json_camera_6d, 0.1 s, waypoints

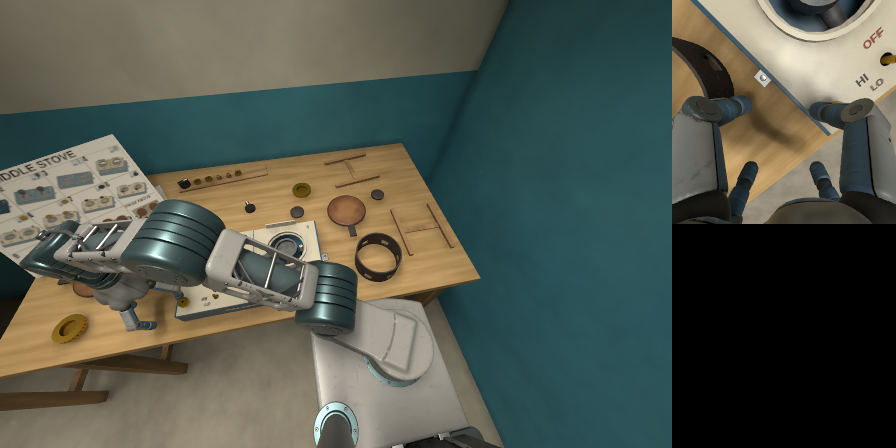R -486 205 626, 1 57 82, 19 80 -56, 110, tips 0 -65 157, 55 0 157, 0 64 157, -65 0 157. Base. Head -11 55. Camera 705, 0 -57 -82
{"arm": {"position": [-0.486, 0.205, 0.626], "rotation": [0.981, -0.162, 0.103, 0.192, 0.804, -0.564], "gripper": 0.110, "thumb": [0.000, -0.065, 0.157], "index": [0.055, 0.000, 0.157], "middle": [0.000, 0.064, 0.157], "ring": [-0.065, 0.000, 0.157]}, "base": [0.000, 0.000, 0.000], "head": [-0.186, 0.961]}

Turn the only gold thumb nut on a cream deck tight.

{"arm": {"position": [-0.473, 0.201, 0.629], "rotation": [0.987, -0.126, 0.099, 0.160, 0.807, -0.568], "gripper": 0.111, "thumb": [0.000, -0.065, 0.157], "index": [0.060, 0.000, 0.157], "middle": [0.000, 0.065, 0.157], "ring": [-0.065, 0.000, 0.157]}, "base": [0.000, 0.000, 0.000], "head": [-0.195, 0.960]}
